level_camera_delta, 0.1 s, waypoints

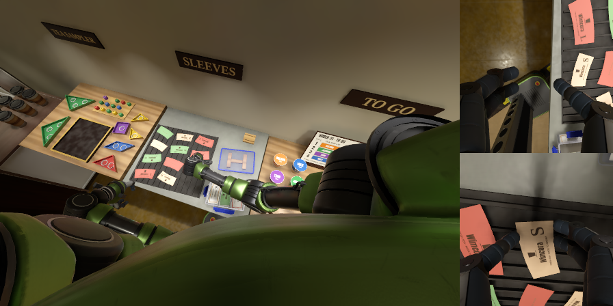R -181 924 317, 0 100 0, -4 0 -100, 43, tips 0 -30 145, 12 30 147, -12 30 146. L -473 738 118, -14 99 5, 41 1 91, 45, tips 0 32 145, 12 -31 146, -12 -30 147. Base. Camera 954, 0 91 41, 100 0 0

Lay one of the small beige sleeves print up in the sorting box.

R500504500501498500501t500499500i500500500m500500500 L501500500500501500501t500501500i500500500m500500500 B500499500
